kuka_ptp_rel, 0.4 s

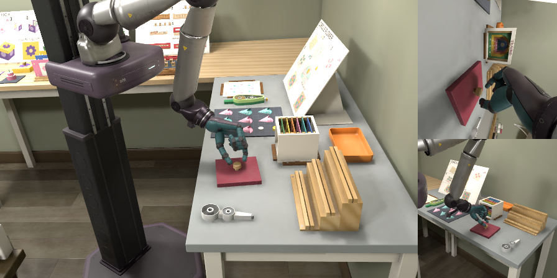R joints -11 74 8 125 9 -78 -67, 456 83 49, 60 -46 -66, 61 79 0, 17, tips 15 24 124, 15 69 126, 7 43 74, -10 40 66, -21 39 60. Torso joints 863. Base. Camera 981 -693 669, -54 67 -50, 81 59 -8

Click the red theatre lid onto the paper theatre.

PTP_REL {A1 -0.21, A2 1.76, A3 -0.29, A4 -1.35, A5 -0.21, A6 -0.40, A7 0.26}
GRIP(7.0)
SET_thumb({thumb_x 0.1, thumb_y 1.7, thumb_z 0.0})
SET_index({index_x 0.1, index_y -7.1, index_z 0.1})
